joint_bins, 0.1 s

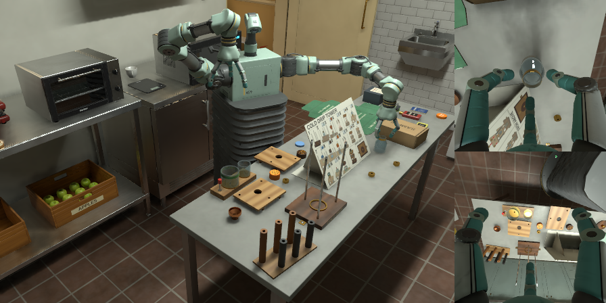R joints -29 134 68 100 -97 136 91, 365 -267 445, 0 0 -100, 0 100 0, 142, tips 0 -82 147, 71 41 147, -71 41 147. L joints 96 64 -102 77 -118 102 25, 504 505 100, 0 0 -100, 72 70 0, 62, tips 0 39 147, 34 -20 147, -33 -19 147. Torso joints 324. Base. Camera 1760 -871 1001, -79 34 -51, 40 92 -1

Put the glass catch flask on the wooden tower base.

128 128 128 128 128 128 128 255 128 128 128 128 128 128 128 128 128 126 128 129 128 129 125 129 93 128 126 128 126 129 128 130 129 128 128 128 128 128
